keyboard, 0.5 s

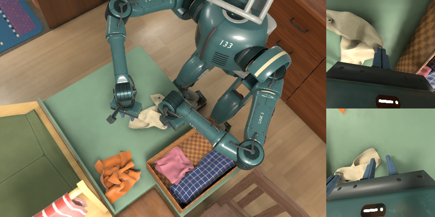R -92 1170 503, 1 100 0, -93 1 36, 30. L 76 1172 473, 0 100 1, 61 1 -79, 2. Base. Camera 1212, 4 91 42, 100 -4 0

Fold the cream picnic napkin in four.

R> d8 f5 s8 q4 L> d2 w1 x2
